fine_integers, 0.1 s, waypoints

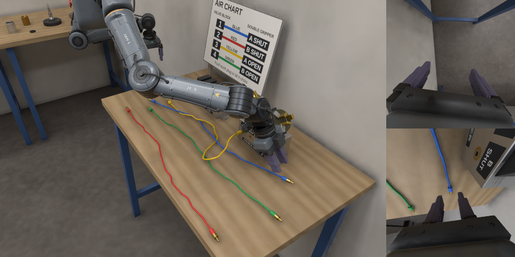R 403 -791 65, 33 -34 -88, 87 47 14, 36. L 258 190 42, 0 0 -100, -100 -1 0, 94. Base. Camera -115 -1340 747, 30 74 -61, 93 -38 -1
40329,-79076,6516,14046,22573,-1655,3559,25794,19032,4169,22364,-22062,39,9400,0,0,0

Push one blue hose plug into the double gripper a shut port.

41157,-79963,4425,14000,22581,-1664,2059,25809,19037,4175,22364,-22064,40,9400,-13,-1,-4
